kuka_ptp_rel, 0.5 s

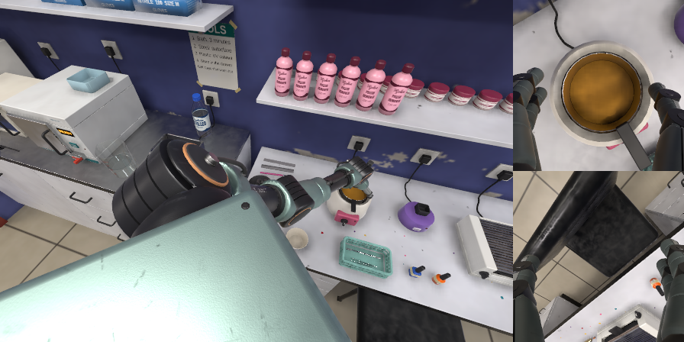R joints 25 0 84 0 -110 -90, 545 -237 1033, 0 0 -100, 0 100 0, 126, tips 0 -75 146, 12 74 147, -12 74 147. L joints 36 9 42 0 -47 98, 705 370 939, 51 16 -85, 21 -98 -6, 115, tips 0 65 148, 12 -67 148, -12 -67 148. Torso joints 918. Camera 90 69 1676, 29 58 -76, 89 -46 0

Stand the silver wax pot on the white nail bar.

L: PTP_REL {A1 5.63, A2 -0.64, A3 -14.82, A4 -0.97, A5 9.21, A6 -0.31}
L: GRIP(122.8)
L: SET_thumb({thumb_x 0.0, thumb_y 9.1, thumb_z -3.3})
L: SET_index({index_x 0.0, index_y -4.9, index_z -2.3})
L: SET_middle({middle_x 0.0, middle_y -5.6, middle_z -2.4})
